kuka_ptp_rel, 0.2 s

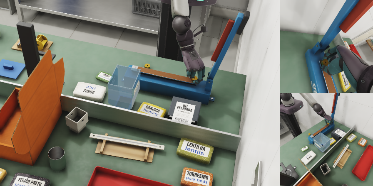R joints 21 48 22 96 41 12 -79, 622 26 923, 1 0 -100, 87 50 1, 19, tips 15 29 124, 24 63 126, 6 64 125, -9 41 57, -21 40 52. Torso joints 742. Base. Camera 1843 -239 2055, -70 2 -71, -1 100 4

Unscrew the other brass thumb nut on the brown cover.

PTP_REL {A1 1.44, A2 4.79, A3 1.96, A4 -9.35, A5 -9.47, A6 16.99, A7 -9.27}
GRIP(4.4)
SET_ring({ring_x -0.9, ring_y 0.8, ring_z -0.7})
